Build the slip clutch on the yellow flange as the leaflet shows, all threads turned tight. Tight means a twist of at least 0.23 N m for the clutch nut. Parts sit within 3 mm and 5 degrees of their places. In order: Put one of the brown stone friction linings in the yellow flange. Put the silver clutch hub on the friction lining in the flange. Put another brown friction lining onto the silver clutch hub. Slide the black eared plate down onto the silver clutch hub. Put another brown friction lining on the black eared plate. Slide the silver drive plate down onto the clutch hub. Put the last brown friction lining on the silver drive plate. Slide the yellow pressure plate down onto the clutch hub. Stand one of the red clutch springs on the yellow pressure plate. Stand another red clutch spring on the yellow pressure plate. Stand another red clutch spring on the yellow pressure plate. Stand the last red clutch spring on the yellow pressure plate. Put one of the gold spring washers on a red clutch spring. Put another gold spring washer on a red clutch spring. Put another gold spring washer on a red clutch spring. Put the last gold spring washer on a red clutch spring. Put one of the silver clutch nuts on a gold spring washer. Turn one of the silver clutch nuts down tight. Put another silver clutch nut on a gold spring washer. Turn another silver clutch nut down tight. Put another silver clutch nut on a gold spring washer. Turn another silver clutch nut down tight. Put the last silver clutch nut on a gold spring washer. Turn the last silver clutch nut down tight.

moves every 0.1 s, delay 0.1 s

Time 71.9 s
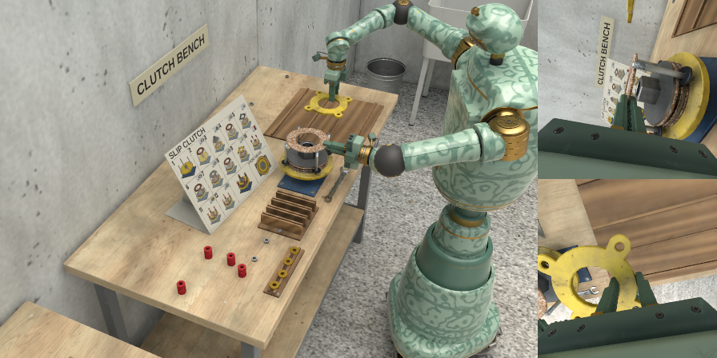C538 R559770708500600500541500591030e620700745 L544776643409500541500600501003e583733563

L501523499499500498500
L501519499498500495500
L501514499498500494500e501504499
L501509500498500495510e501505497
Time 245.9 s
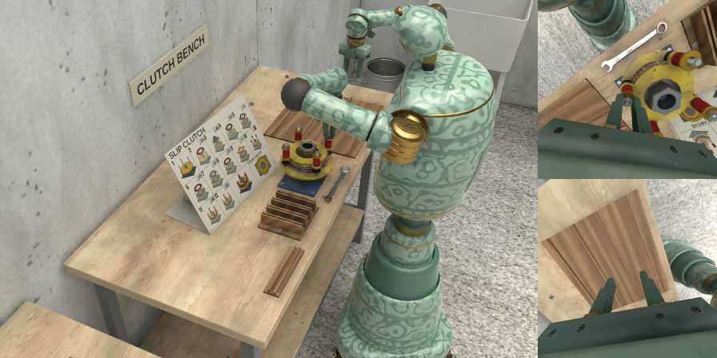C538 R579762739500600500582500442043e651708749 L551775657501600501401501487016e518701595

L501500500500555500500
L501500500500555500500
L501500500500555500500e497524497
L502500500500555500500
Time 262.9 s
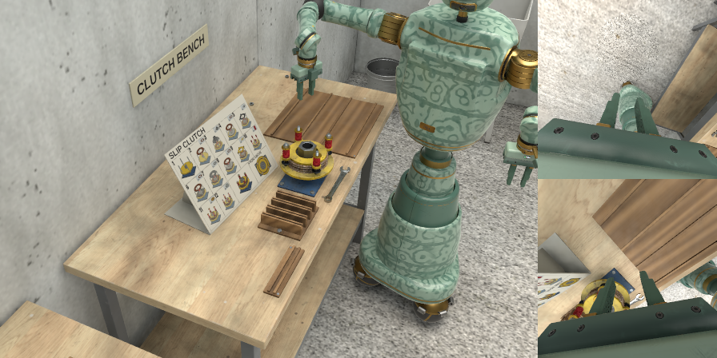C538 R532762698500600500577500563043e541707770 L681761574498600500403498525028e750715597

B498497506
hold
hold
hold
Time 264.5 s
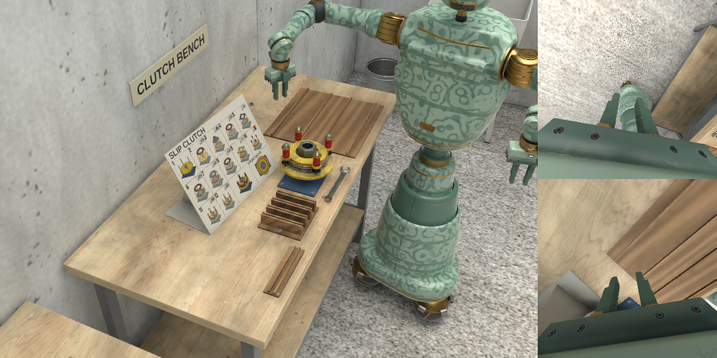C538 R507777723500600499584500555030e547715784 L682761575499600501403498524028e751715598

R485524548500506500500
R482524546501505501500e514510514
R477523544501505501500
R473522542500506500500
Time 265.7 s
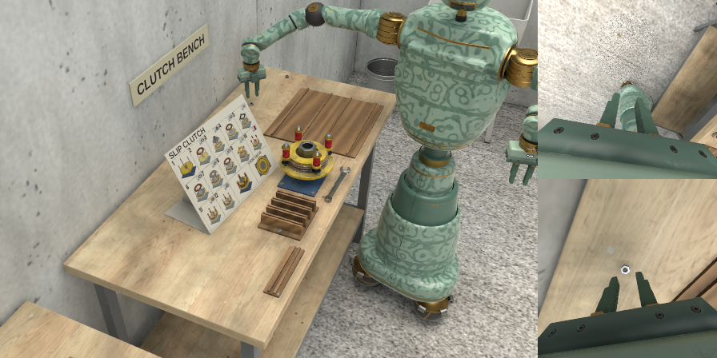C538 R479807772500600500594500535030e543718777 L682761575499600501403499524028e751715598

R499509500
hold
R500500500
hold
hold
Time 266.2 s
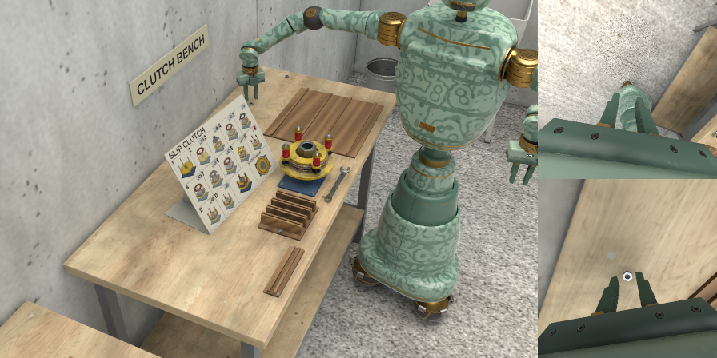C538 R479809772500600500594500535030e543719776 L682761575499600501403499524028e751715598

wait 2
R500502499
R500505498
R501509497
R501511498
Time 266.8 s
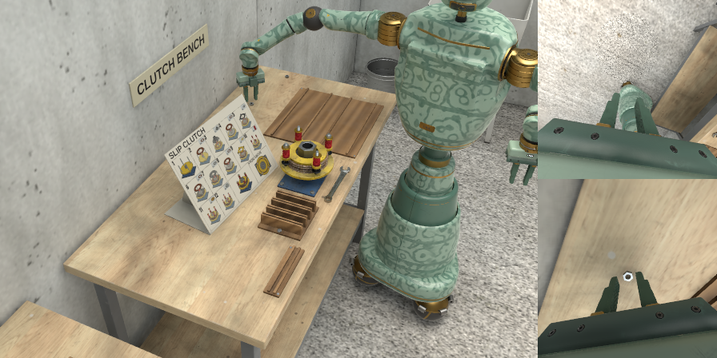C538 R479811772500600500594500535030e542720774 L682761575499600501403499524028e751715598

R500510499
R500507500
R500503500
R501501499
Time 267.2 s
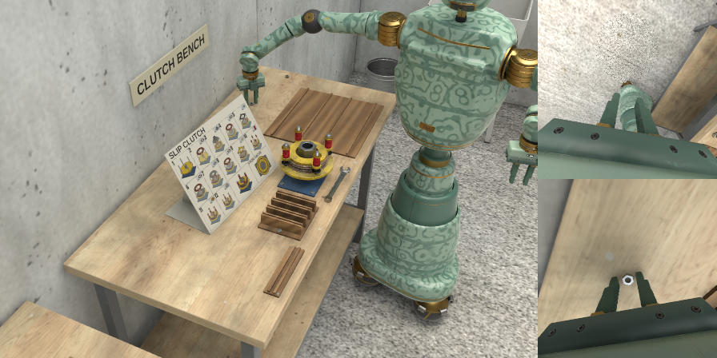C538 R479815771500600500594500535030e541722772 L682761575499600501403499524028e751715598

hold
hold
hold
R500500501500500500470
hold
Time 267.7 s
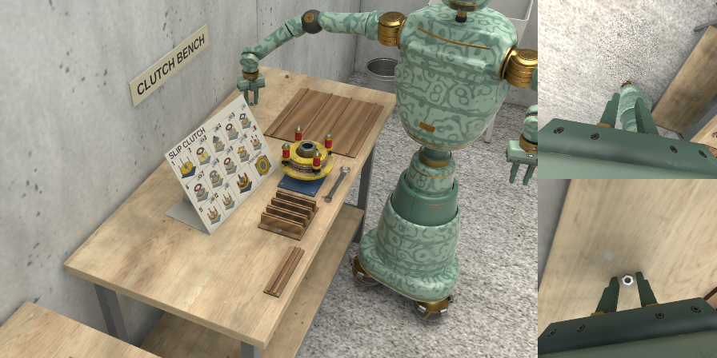C538 R479815771500600500594500535030e541722772 L682761575499600501403499524028e751715598

R500499500
hold
hold
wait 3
R500494500
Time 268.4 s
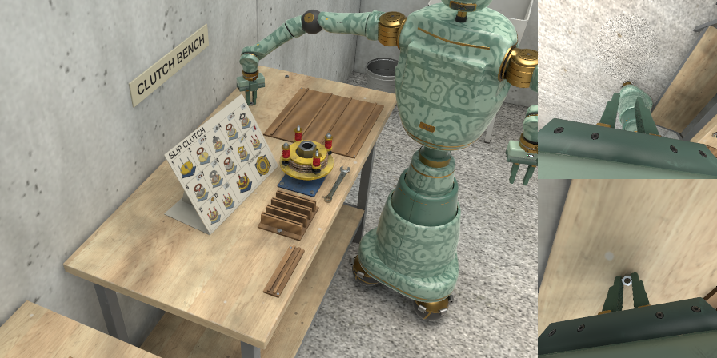C538 R479815771500600500594500535016e541722772 L682761575499600501403499524028e751715598

R500487500
R501475498500499500500
R504465494500497500500
R508464485500493500500
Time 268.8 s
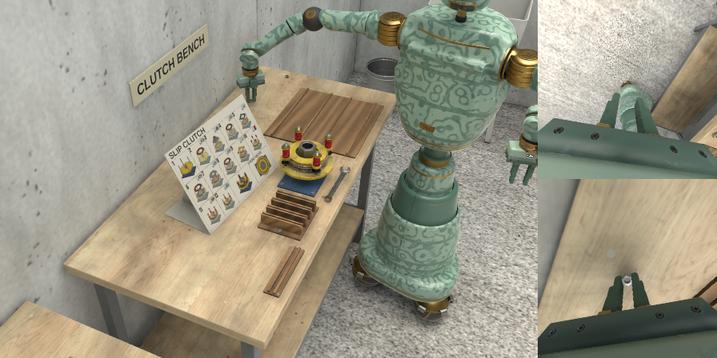C538 R479807770500600500593500536016e544718779 L682761575499600501403499524028e751715598

R512468475500489500500
R516474464500485499500
R520480457500481499500
R522483453500479499500
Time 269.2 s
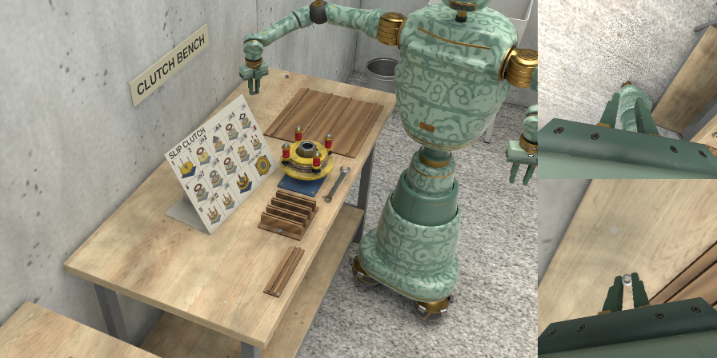C538 R484794759499600500585500552016e549717785 L682761575499600501403499524028e751715598

R522483452500479500500
R521484453500480500500
R521484453499480499500
R521484453499479499500
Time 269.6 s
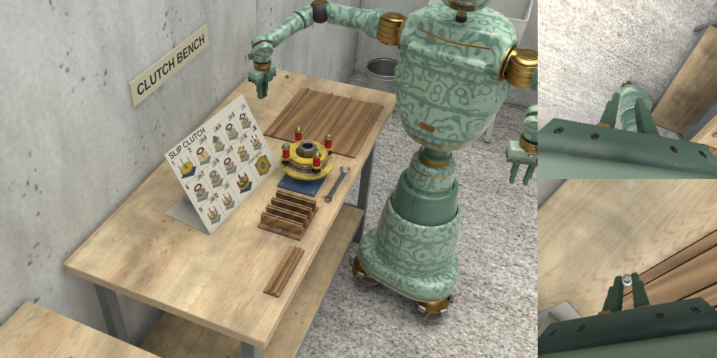C538 R494787738499600500565500576016e548716784 L682761575499600501403499524028e751715598

R521484454500479499500
R522484453500479499500
R521483453500480500500
R521483453500480500500
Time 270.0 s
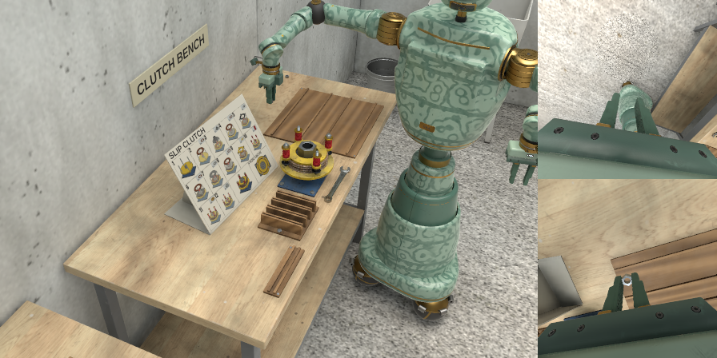C538 R503781719500600500539500592016e543714776 L682761575499600501403499524028e751715598

R521483453499479499500
R522484453499479499500
R522483453500479500500e487489468
R521483454500480500500
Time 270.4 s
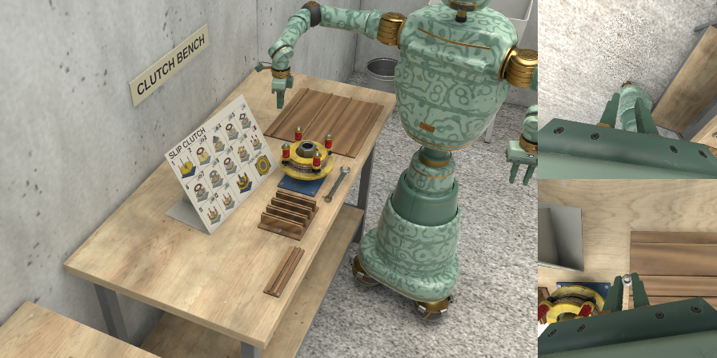C538 R512774699500600500510500600016e537711764 L682761575499600501403499524028e751715598

R521484454500480500500
R521490455499480500500
R520495456499481500500
R517500463500484499500
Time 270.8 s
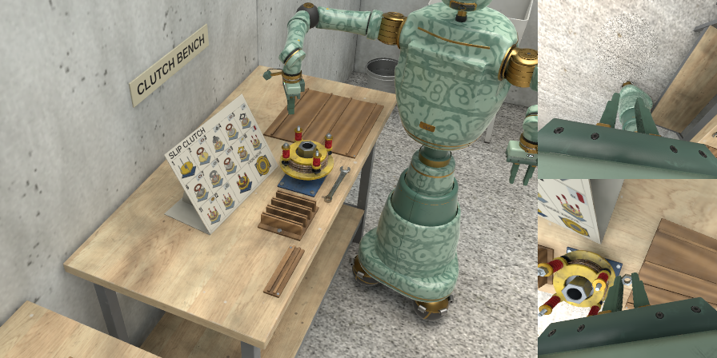C538 R520768679500600500480500598016e533708749 L682761575499600501403499524028e751715598

R513503471500488500500
R508505482499493500500
R504506491499496500500
R501504498
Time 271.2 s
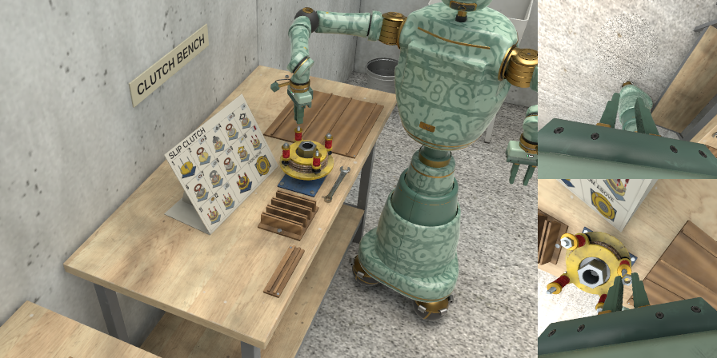C538 R525770668500600500466500594016e533708740 L682761575499600501403499524028e751715598

hold
hold
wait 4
R501500500
R501501500
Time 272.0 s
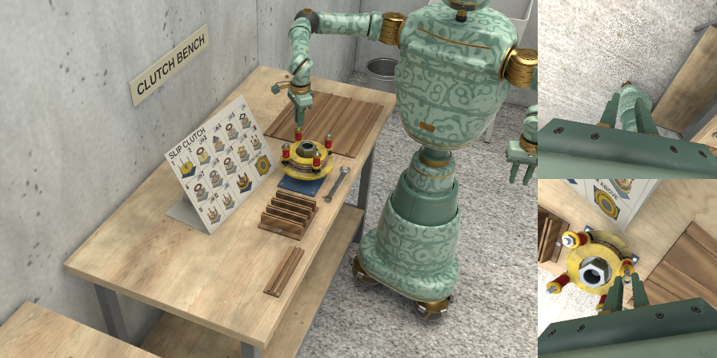C538 R525771668500600500465500594016e533708740 L682761575499600501403498524028e751715598

R500503501
R500504501
R500505501
R500505500
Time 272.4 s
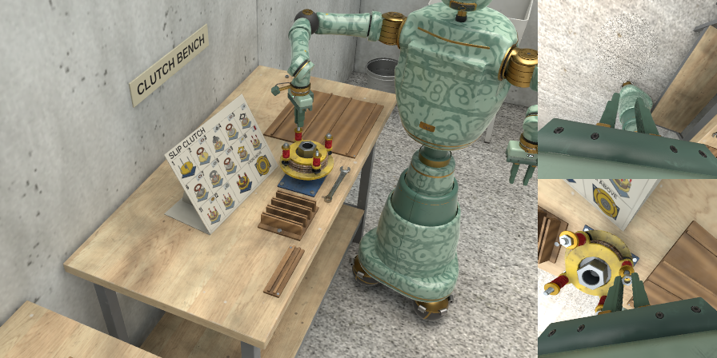C538 R525773668500600500465500594016e533709740 L682761575499600501403499524028e751715598

R500505500
R500504500
R500504501
R500503501501500500500
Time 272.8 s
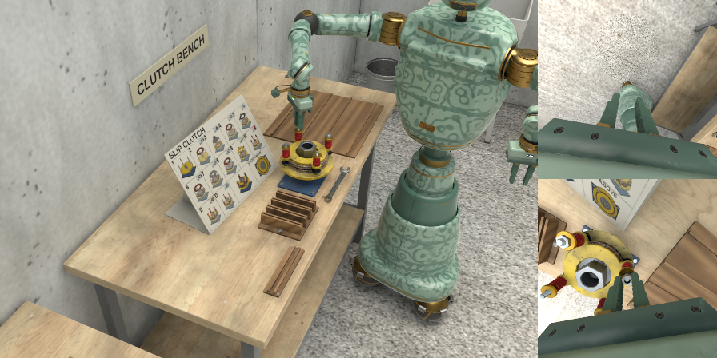C538 R525775668500600500465500594016e533710740 L682761575499600501403498524028e751715598

R500502500
hold
hold
R501500501500511500500
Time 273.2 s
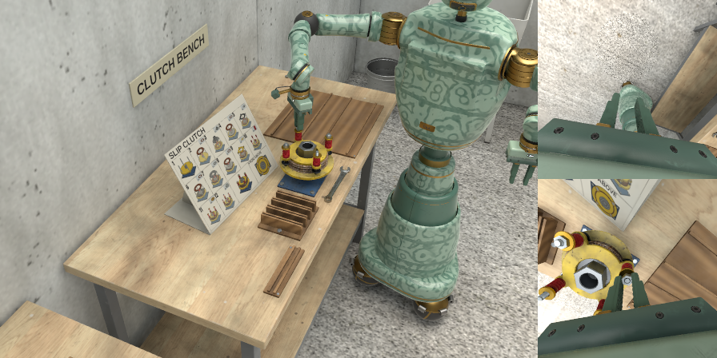C538 R525775668500600500465500594016e533710739 L682761575499600501403498524028e751715598

R501500501500524500500
R501500501500538500500
R501500501500548500500
R501500501500553500500
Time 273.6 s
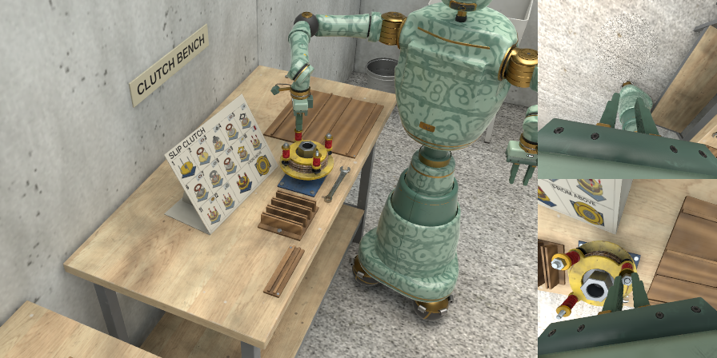C538 R525775668500600500514500599016e533711740 L682761575499600501403499524028e751715598

R501500501500555500500
R501500501500554500500
R501500501500554500500
R501500501500554500500
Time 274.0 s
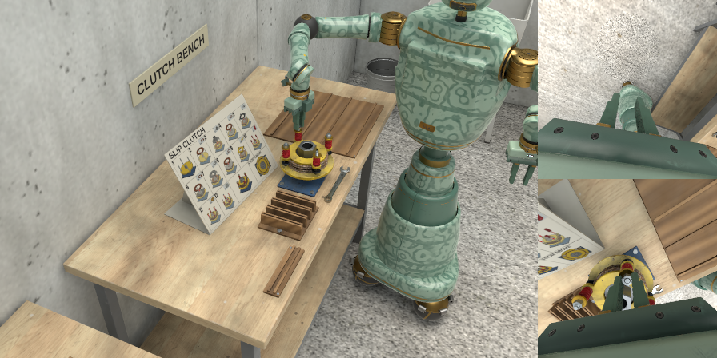C538 R525775668501600500580500560016e533714740 L682761575499600501403499524028e751715598

R501500501500555500500
R501500501501555500500
R501500501501554500500
R501500501500554500500
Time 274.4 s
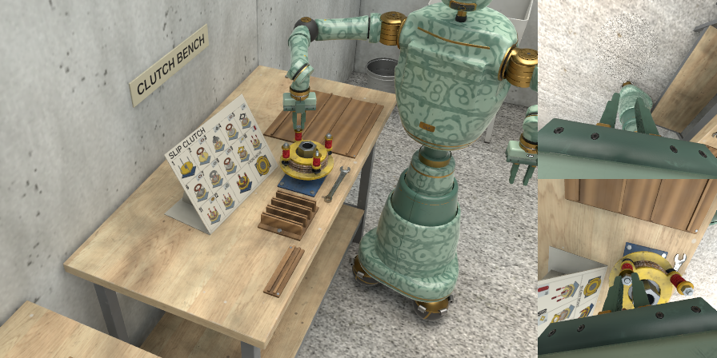C538 R525775668501600500599499484016e533717740 L682761575499600501403499524028e751715598

R501500501500554500500
R502500501500554500500
R502500501500554500500
R502500501501554500500
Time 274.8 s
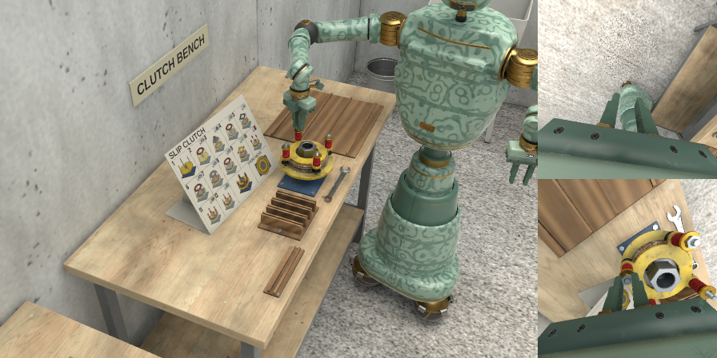C538 R525775668500600499557499418016e533720740 L682761575499600501403499524028e751715598

R502500501501553500500
R502500501500554500500
R502500501500555500500
R502500501500555499500
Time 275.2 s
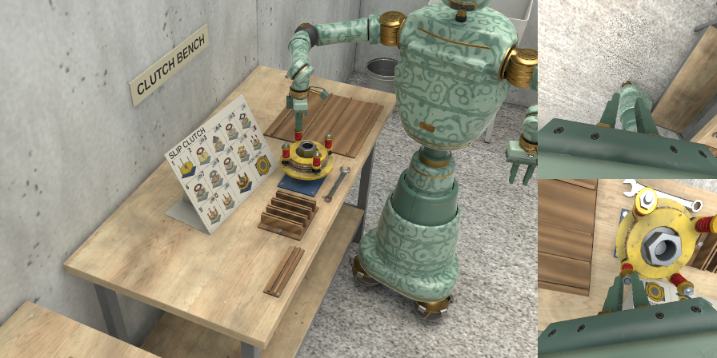C538 R525775668500600500482500402016e533723740 L682761575499600501403499524028e751715598

R502500500500554499500
R502500500501553499500
R502500500500554499500
R502500500500554500500e501505499
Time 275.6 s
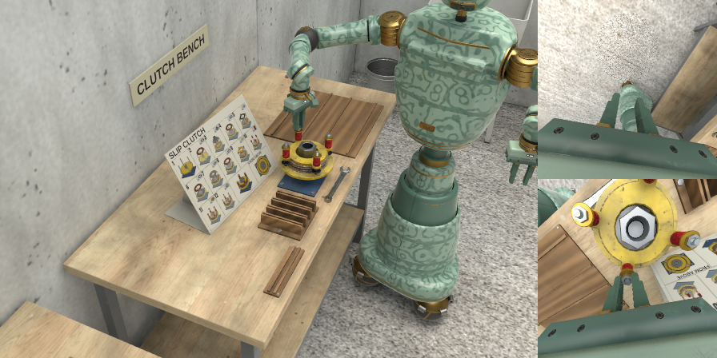C538 R525775668500600500418500443016e534726740 L682761575499600501403499524028e751715598

R502500500500553500500
R502500500500543499500
R502500500500532499510
R501500500500517500509
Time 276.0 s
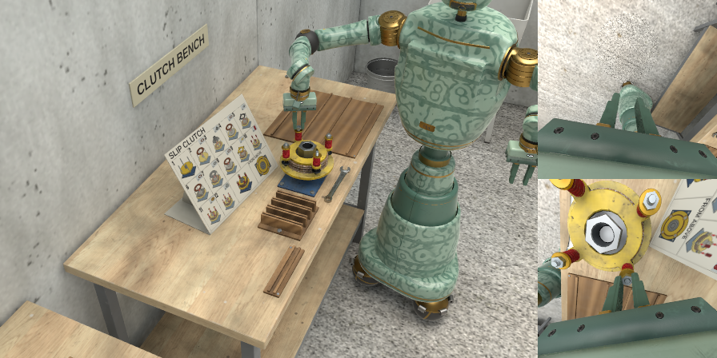C538 R525776668500600500400500503026e534728740 L682761575499600501403499524028e751714598

hold
hold
R500500500500498499500
R501499500500488499500
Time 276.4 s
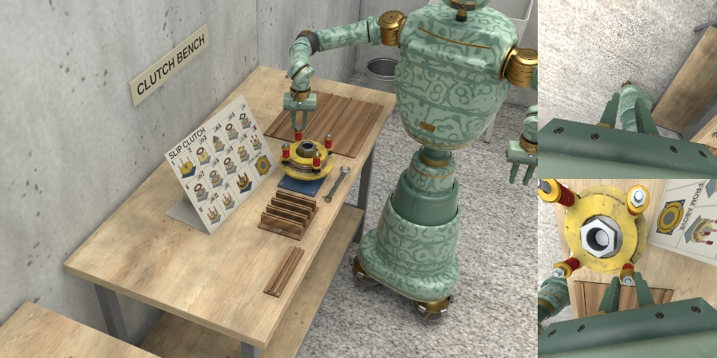C538 R525776668501600500400501508025e534729739 L682761575499600501403499524028e751714598

R501499500500476500500
R500499501500462500500
R500499501500452500500
R500500501499447500500
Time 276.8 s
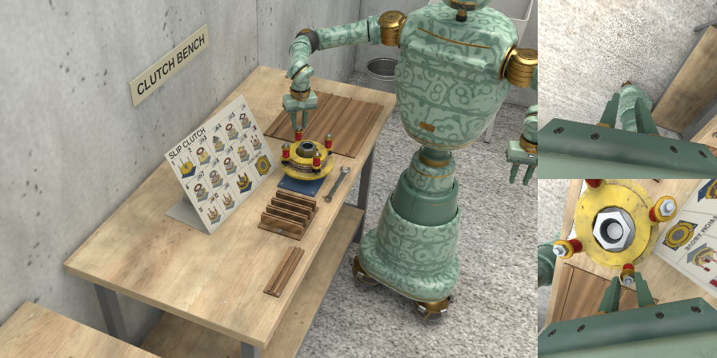C538 R525776668501600500409501458025e534726740 L682761575499600501403498524028e751714598

R500500500499445500500
R500499500500445500500
R500499500500445500500
R500499500500445500500
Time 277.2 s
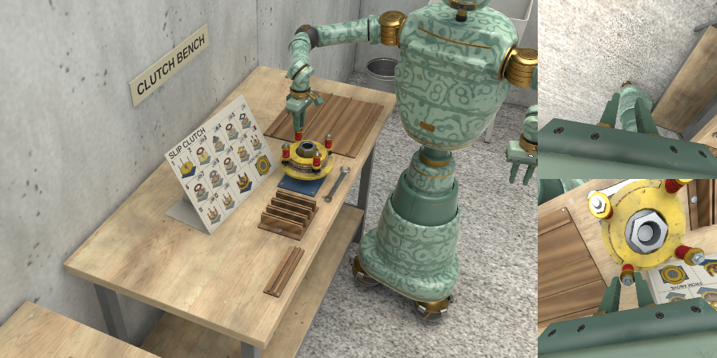C538 R525776668501600500467500406025e533722740 L682761575499600501403499524028e751714598

R500499500499445500500
R500499500499446500500
R501499501500445500500
R500499501500445500500
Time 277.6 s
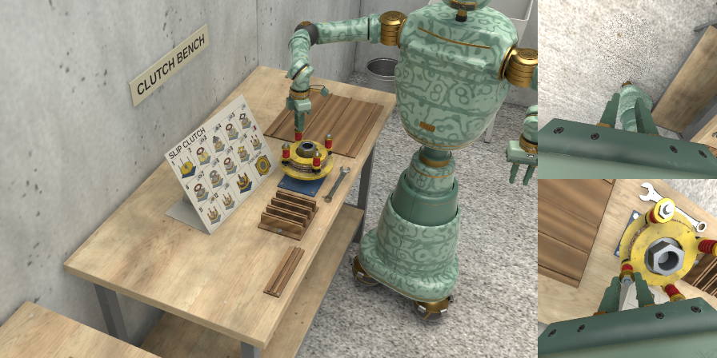C538 R525775668500600500545500411025e533719740 L682761575499600501403499524028e751714598

R500500501500445500500
R500500500500445500500
R501499500500445500500
R500499500500445500500
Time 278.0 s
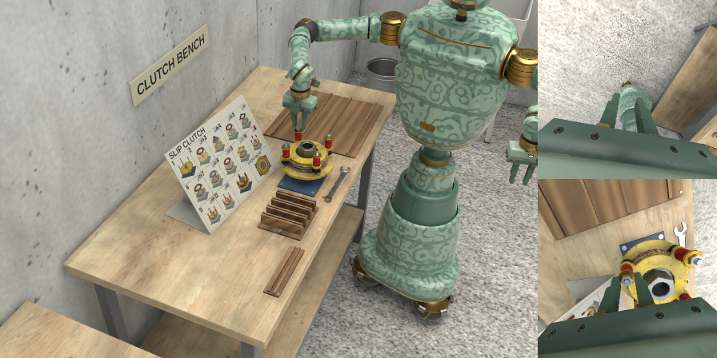C538 R525775668500600500596500471025e533716740 L682761575499600501403499524028e751714598

R500499501500445499500
R500500500500445499500
R500500500499445500500
R500499500499446500500
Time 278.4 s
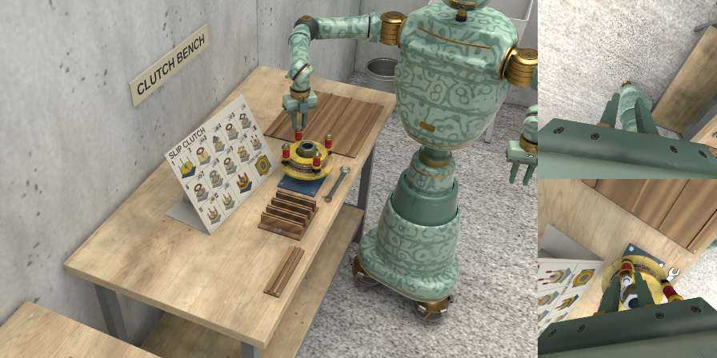C538 R525775668500600500587500549025e533714740 L682761575499600501403499524028e751714598

R500499501500445500500
R500499501500445500500
R501499500500445500500
R501499500500445500500
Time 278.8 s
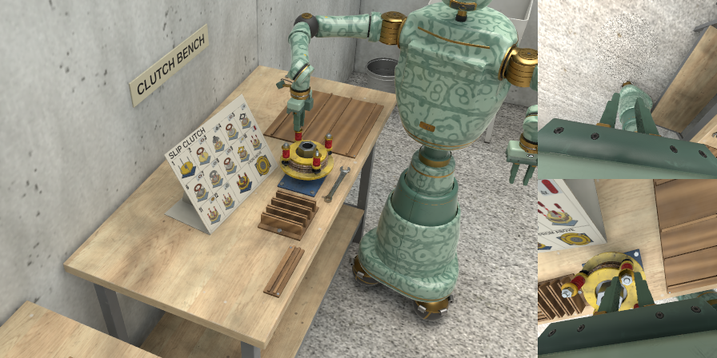C538 R525775668500600500525500597025e533711740 L682761575499600501403499524028e751714598

R500500500500447500500
R500500500500457500500
R500500501500468500500
R500499501500483500500
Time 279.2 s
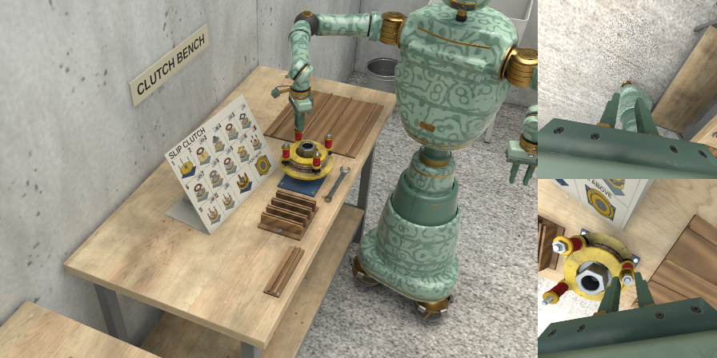C538 R525775668500600500462500593025e533710740 L682761575499600501403498524028e751714598

R500499500500494500500
hold
hold
R500500500500500500475
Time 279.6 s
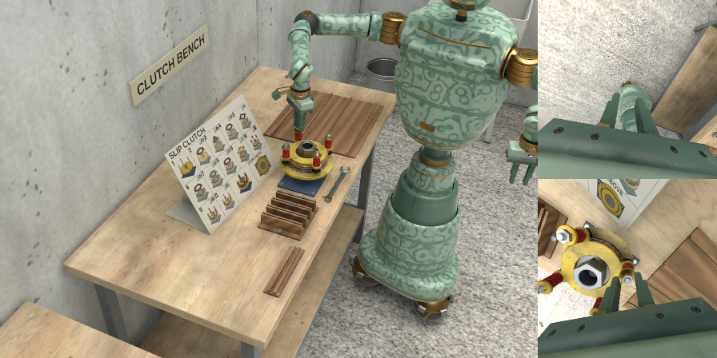C538 R525775668500600500457500590025e533710740 L682761575499600501403498524028e751714598

hold
hold
R501499500
R501499500500502500500
R501499500500511500500
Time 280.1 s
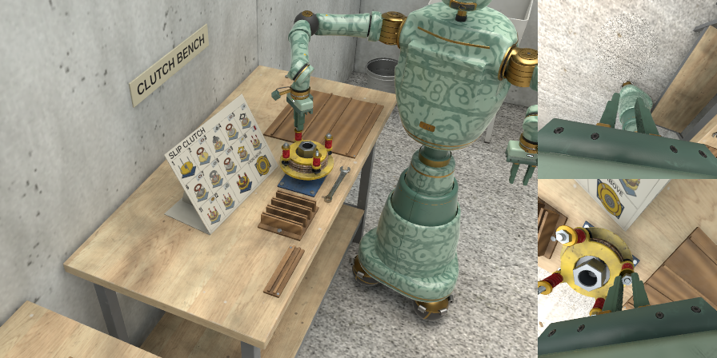C538 R525775668500600500457500590016e533710739 L682761575499600501403499524028e751714598

R501499500500523500500
R501499500500538500500
R501499500500549500500
R501499500500554500500
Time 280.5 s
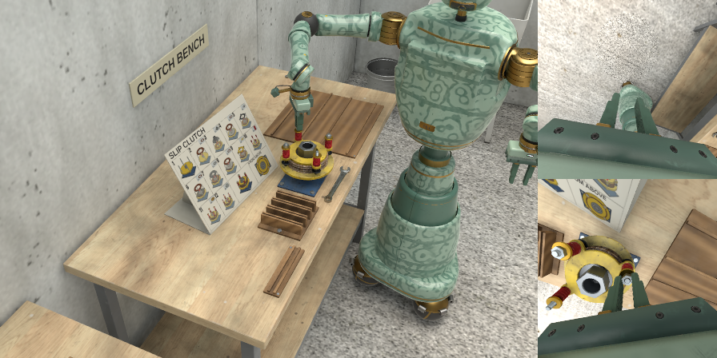C538 R525775668500600500497500600016e533711740 L682761575499600501403499524028e751714598

R501499501500555500500
R501499501500555500500
R501499501500555500500
R501499501500555500500
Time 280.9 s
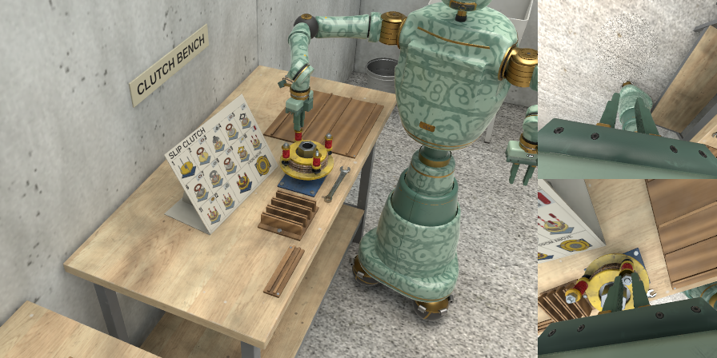C538 R525775668500600500570500571016e533714740 L682761575499600501403499524028e751714598

R501499501500554500500
R501499501500555500500
R502499501500555500500
R502500501500555500500
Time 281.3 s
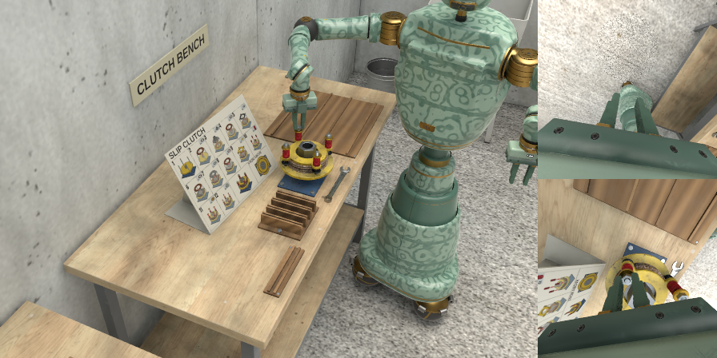C538 R525775668500600500600500499016e533717740 L682761575499600501403499524028e751714598

R502500501501555500500
R502500501501554500500
R502500501500555500500
R502500501500555500500
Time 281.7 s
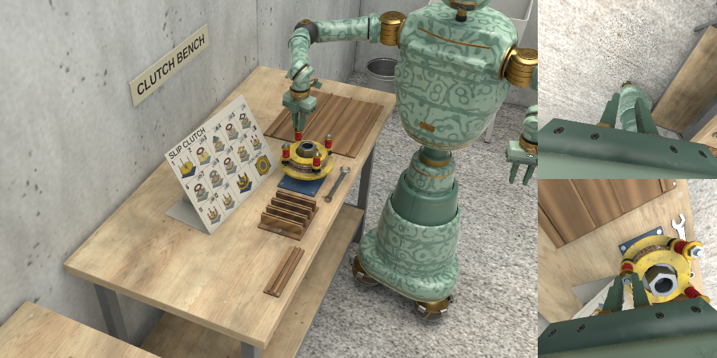C538 R525776668500600500568500427016e533719740 L682761575499600501403499524028e751714598

R502500501500555499500
R502500501500555499500e500504500
R502500501500555500500
R502500501500555500500
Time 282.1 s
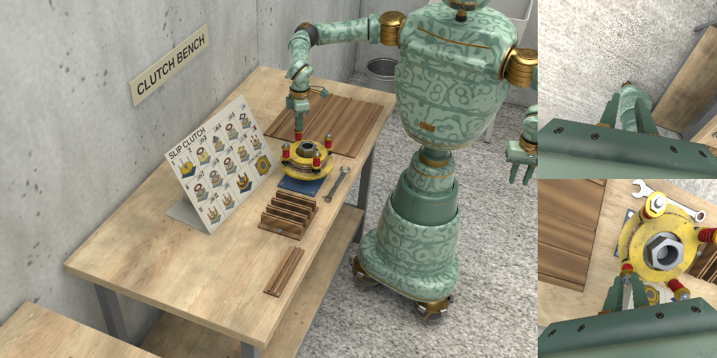C538 R525776668500600500495500400016e533722740 L682761575499600501403499524028e751715598

R502500500500555499500
R502500500500554499500
R502500500501555500500
R502500500501555500500
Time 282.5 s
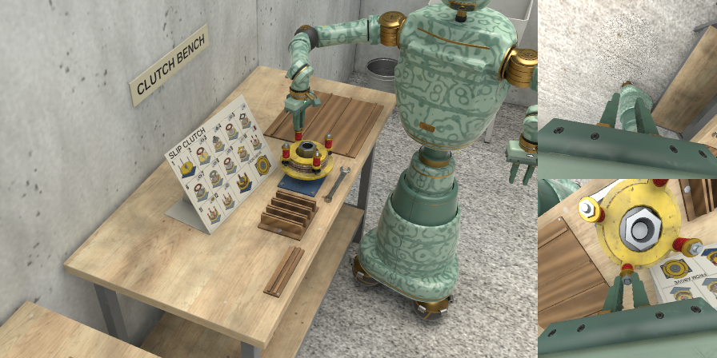C538 R525776668500600500424500435016e533725740 L682761575499600501403499524028e751715598

R502500500500553500500
R502500500500543500500
R502500500500531500510
R502500500500517500509
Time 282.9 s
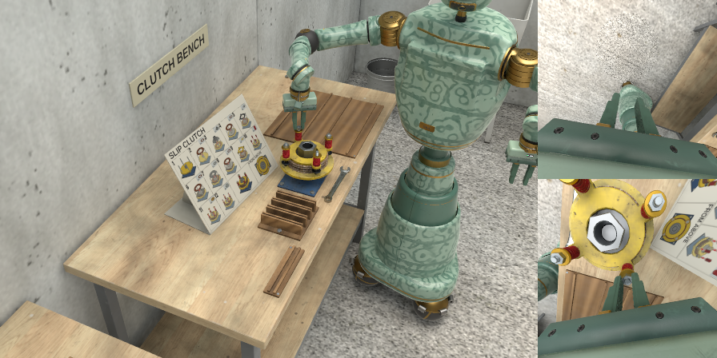C538 R525776668500600500400500498021e534728740 L682761575499600501403499524028e751715598

R501500501500504500500
R500500501500490499500
R499500501500477499500
R499499500500462500500
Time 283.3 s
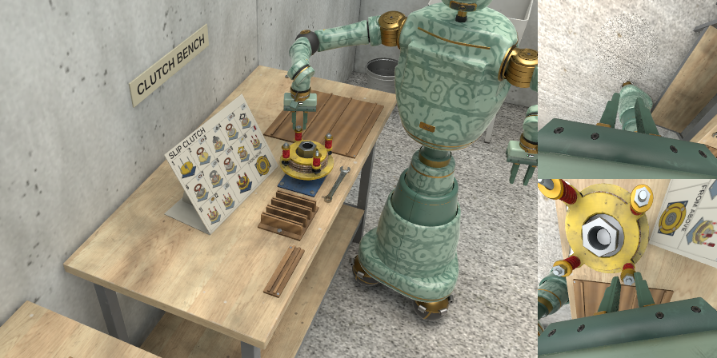C538 R525776668501600500400501498025e534728740 L682761575499600501403499524028e751715598

R500499500499451500500
R501499500499446500500
R501500501500445500500
R500500501500445500500
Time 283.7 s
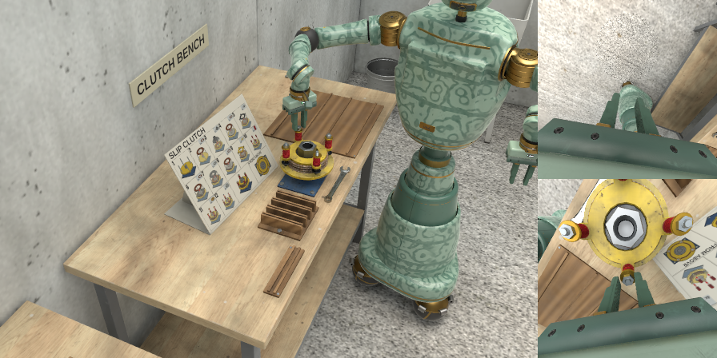C538 R525776668501600500425501433025e533724740 L682761575499600501403498524028e751715598

R500499500499445500500
R500499500499445500500
R500500500500445500500
R500500500500445500500
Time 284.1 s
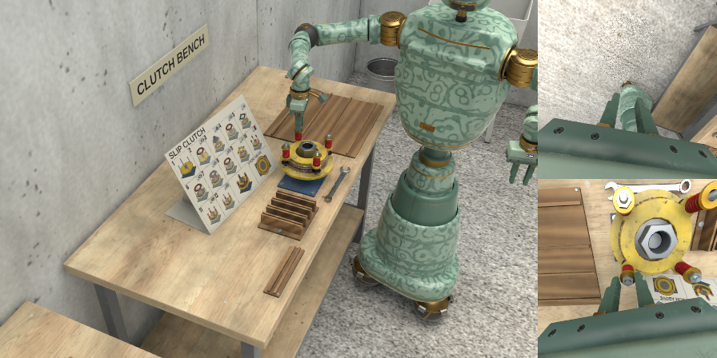C538 R525776668501600500497500400025e533721740 L682761575499600501403499524028e751715598

R501499500500446500500
R500499501499445500500
R500499501499445500500
R500500501500445500500
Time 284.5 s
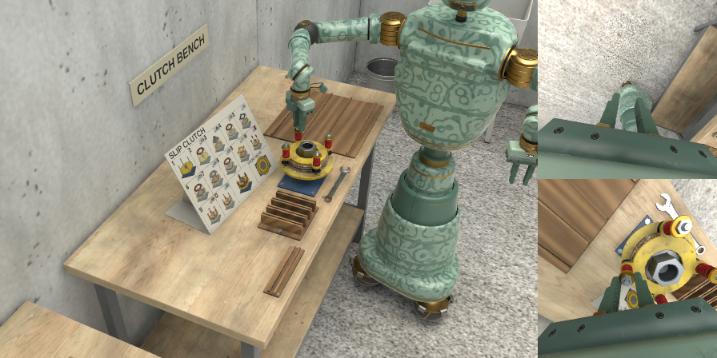C538 R525776668501600500570500429025e533718740 L682761575499600501403498524028e751715598

R500500500500446500500
R500500500500445500500
R500499500500445499500
R500499500500445500500
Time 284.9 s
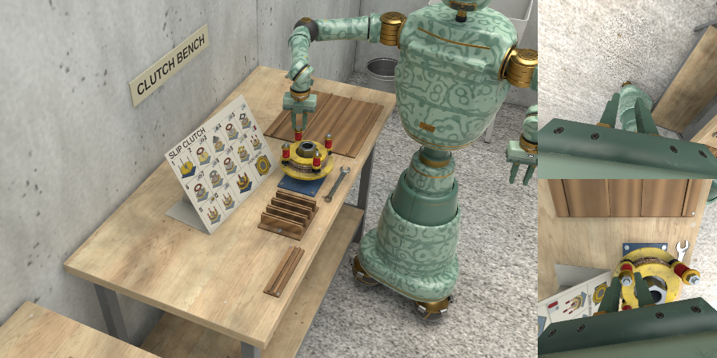C538 R525776668500600500600500501025e533715740 L682761575499600501403499524028e751715598

R501500500499445500500
R500499500499445500500
R500499501500445499500
R500499501500445500500
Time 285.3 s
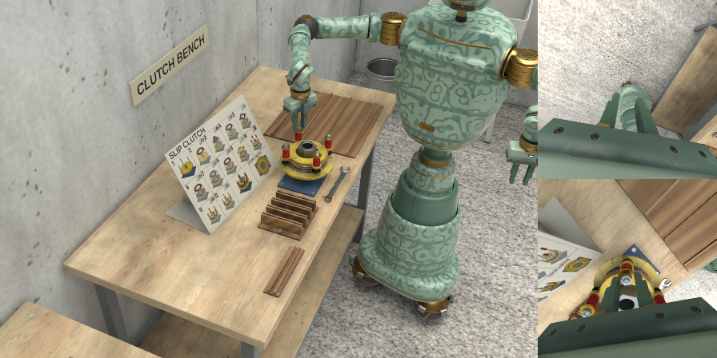C538 R525776668500600500569500572025e533713740 L682761575499600501403499524028e751715598

R501500500500445500500
R500499500500444500500
R500500500500447500500
R500500500500456500500
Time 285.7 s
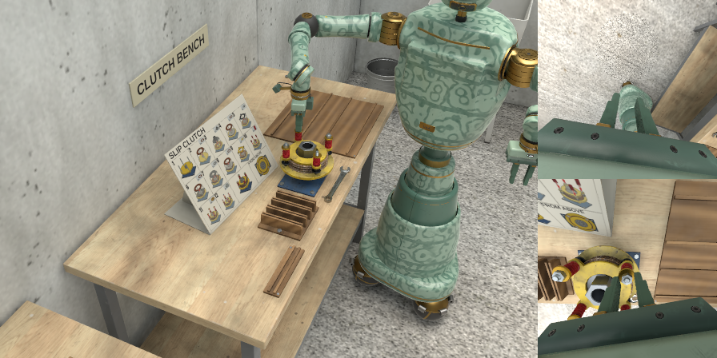C538 R525776668500600500495500600025e533711740 L682761575499600501403498524028e751715598

R501500501500469500500
R500499501500483500500
R500499500
hold
